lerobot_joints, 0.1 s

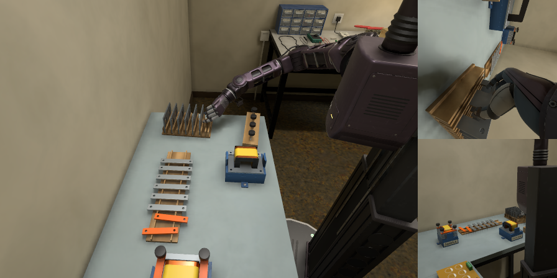R joints 49 55 -76 88 135 -22 -145, 547 -165 64, 79 20 -57, -24 97 0, 30, tips 13 10 104, 13 69 105, 6 36 62, -8 34 56, -18 32 50. Torso joints 746. Base. Camera 255 611 662, 25 -71 -66, -94 -34 1
{"j1.pos": 48.5, "j2.pos": 55.5, "j3.pos": -75.5, "j4.pos": 87.8, "j5.pos": 134.9, "j6.pos": -22.0, "j7.pos": -144.5, "grip.pos": 38, "thumb_x.pos": 13.1, "thumb_y.pos": 9.9, "thumb_z.pos": 104.5, "index_x.pos": 12.7, "index_y.pos": 69.1, "index_z.pos": 105.4, "middle_x.pos": 5.5, "middle_y.pos": 36.5, "middle_z.pos": 62.0, "ring_x.pos": -8.5, "ring_y.pos": 33.7, "ring_z.pos": 55.6, "little_x.pos": -18.1, "little_y.pos": 32.4, "little_z.pos": 50.4, "t1.pos": 746.1, "forward.pos": 0.0, "left.pos": 0.0, "turn_left.pos": 0.0}

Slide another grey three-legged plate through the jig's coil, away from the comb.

{"j1.pos": 47.8, "j2.pos": 52.5, "j3.pos": -74.0, "j4.pos": 83.4, "j5.pos": 135.1, "j6.pos": -23.7, "j7.pos": -146.0, "grip.pos": 38, "thumb_x.pos": 13.1, "thumb_y.pos": 9.7, "thumb_z.pos": 104.4, "index_x.pos": 12.8, "index_y.pos": 68.8, "index_z.pos": 105.4, "middle_x.pos": 5.5, "middle_y.pos": 36.6, "middle_z.pos": 62.0, "ring_x.pos": -8.5, "ring_y.pos": 33.6, "ring_z.pos": 55.5, "little_x.pos": -17.7, "little_y.pos": 32.9, "little_z.pos": 50.1, "t1.pos": 746.2, "forward.pos": 0.1, "left.pos": 0.1, "turn_left.pos": 0.0}
